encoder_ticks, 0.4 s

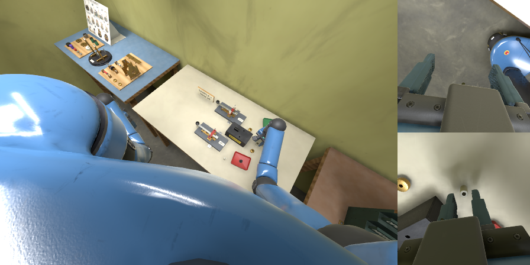R joints 1 15 81 0 -96 37, 528 -222 47, -1 0 -100, -61 -79 0, 28. L joints 60 15 95 0 -110 -60, 300 596 123, 0 0 -100, 0 -100 0, 94. Torso joints 801. Base. Camera 87 24 855, 40 16 -90, 38 -93 0
2058,2219,2970,2048,952,2465,28,2731,2216,3129,2048,799,1366,94,801,0,0,2048

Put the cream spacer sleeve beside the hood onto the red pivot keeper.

2058,2221,2923,2048,997,2465,28,2731,2216,3129,2048,799,1366,94,801,0,0,2048
